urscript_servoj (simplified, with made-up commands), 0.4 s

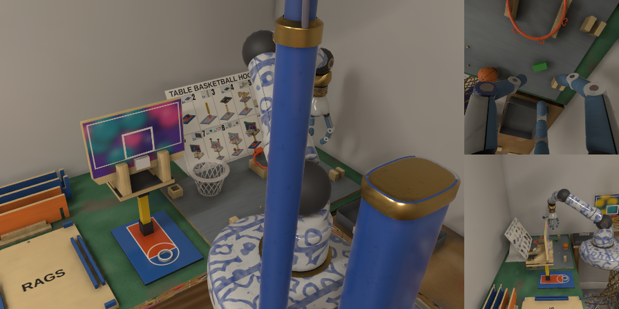R joints 11 53 -55 85 45 67 22, 434 -369 974, -2 0 -100, -10 -99 0, 54, tips 0 -35 147, 30 18 146, -30 18 146. Torso joints 585. Base. Camera -461 493 1657, 72 -45 -53, -52 -85 1
servoj([0.1885, 0.9243, -0.9652, 1.4854, 0.7768, 1.1673, 0.3860])
rq_move(158)
set_thumb([0.000, -0.035, 0.147])
set_index([0.030, 0.018, 0.146])
set_middle([-0.030, 0.018, 0.146])
set_torso([0.585])
set_base([0.000, 0.000, 0.0000])

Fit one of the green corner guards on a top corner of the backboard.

servoj([0.2157, 1.0864, -0.9036, 1.5178, 0.9401, 1.0261, 0.5078])
